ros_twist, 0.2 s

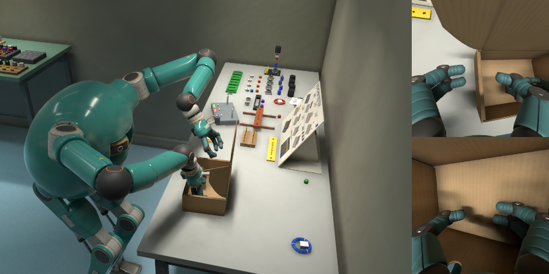R 499 -21 16, 20 40 -90, 26 -90 -34, 46, tips 0 -33 130, 12 32 131, -12 28 130. L 506 111 104, 61 -7 -79, 7 -99 15, 48, tips 0 34 131, 12 -32 131, -12 -32 131. Base. Camera 844 -1061 943, -27 80 -53, 94 34 3

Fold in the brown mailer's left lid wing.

right_twist: {linear: {x: 0.000, y: 0.000, z: 0.000}, angular: {x: 0.00, y: 0.00, z: 0.00}}
right_gripper: {position: 0.057}
right_thumb: {thumb_x: 0.000, thumb_y: 0.000, thumb_z: 0.000}
right_index: {index_x: 0.000, index_y: 0.000, index_z: 0.000}
right_middle: {middle_x: 0.000, middle_y: 0.006, middle_z: 0.000}
left_twist: {linear: {x: 0.015, y: 0.072, z: 0.112}, angular: {x: -0.36, y: -0.28, z: -0.36}}
left_gripper: {position: 0.048}
left_thumb: {thumb_x: 0.000, thumb_y: 0.000, thumb_z: 0.000}
left_index: {index_x: 0.000, index_y: 0.000, index_z: 0.000}
left_middle: {middle_x: 0.000, middle_y: 0.000, middle_z: 0.000}
cmd_vel: {linear: {x: 0.000, y: 0.000}, angular: {z: 0.00}}
